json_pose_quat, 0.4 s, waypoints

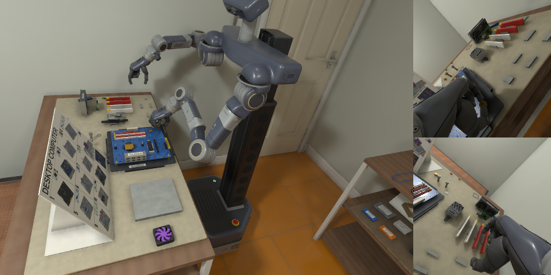R 430 -351 182, 0 0 -100, 100 0 0, 40, tips 15 9 124, 15 84 125, 6 44 74, -10 40 66, -21 39 59. L 364 -104 40, 1 0 -100, -95 31 -1, 3, tips 19 -34 107, 18 -60 109, 6 -43 67, -10 -40 59, -21 -39 54. Base. Camera 599 971 797, -35 -73 -58, -93 34 14
{"right": {"position": [0.430, -0.351, 0.182], "rotation": [0.001, -0.708, -0.706, 0.000], "gripper": 0.040, "thumb": [0.015, 0.009, 0.124], "index": [0.015, 0.084, 0.125], "middle": [0.006, 0.044, 0.074], "ring": [-0.010, 0.040, 0.066], "little": [-0.021, 0.039, 0.059]}, "left": {"position": [0.364, -0.104, 0.040], "rotation": [0.004, -0.587, 0.809, -0.001], "gripper": 0.003, "thumb": [0.019, -0.034, 0.107], "index": [0.018, -0.060, 0.109], "middle": [0.006, -0.043, 0.067], "ring": [-0.010, -0.040, 0.059], "little": [-0.021, -0.039, 0.054]}, "base": [0.000, 0.000, 0.000]}

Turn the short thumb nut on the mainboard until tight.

{"right": {"position": [0.431, -0.351, 0.181], "thumb": [0.016, 0.009, 0.124], "index": [0.016, 0.085, 0.125]}, "left": {"position": [0.366, -0.106, 0.040], "rotation": [0.003, -0.390, 0.921, -0.001], "gripper": 0.000, "thumb": [0.022, -0.061, 0.086], "index": [0.024, -0.032, 0.086], "middle": [0.006, -0.043, 0.064], "ring": [-0.010, -0.041, 0.057], "little": [-0.021, -0.041, 0.051]}}
